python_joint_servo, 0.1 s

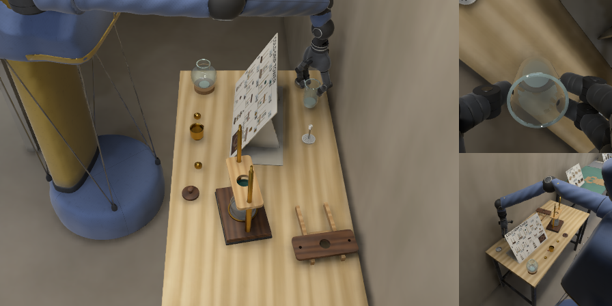R joints 94 -1 -121 60 -65 18 12, 912 103 113, 0 0 -100, -80 60 0, 49, tips 0 -36 176, 15 36 178, -15 35 178. Torso joints 731. Base. Camera 927 -1400 1421, -14 64 -75, 97 22 1
arm.servo_j([1.635, -0.022, -2.104, 1.048, -1.127, 0.311, 0.201])
arm.gripper.move(0.049)
arm.move_thumb(0.000, -0.036, 0.176)
arm.move_index(0.015, 0.036, 0.178)
arm.move_middle(-0.015, 0.035, 0.178)
torso.move(0.731)
base.move(0.000, 0.000, 0.000)

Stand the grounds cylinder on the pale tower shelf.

arm.servo_j([1.672, 0.049, -2.091, 1.116, -1.142, 0.311, 0.186])
arm.gripper.move(0.034)
arm.move_thumb(0.000, -0.011, 0.168)
arm.move_index(0.015, 0.016, 0.173)
arm.move_middle(-0.015, 0.015, 0.172)
